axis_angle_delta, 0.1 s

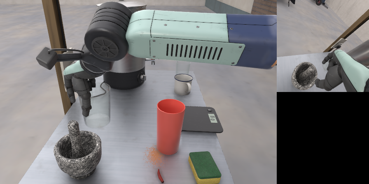R 129 667 228, 3 9 -100, 71 70 8, 34, tips 15 13 124, 16 81 125, 6 43 73, -10 41 62, -21 39 57. Camera -304 482 504, 88 8 -48, 9 -100 0

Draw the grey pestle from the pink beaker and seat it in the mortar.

position: -0.7 -4.7 3.1; rotation: 1.00 -0.09 0.03 9.8; gripper: 3.4; thumb: 0.0 0.0 0.0; index: 0.0 0.0 0.0; middle: 0.0 0.1 0.1; ring: 0.0 0.1 0.2; little: 0.0 0.0 0.2
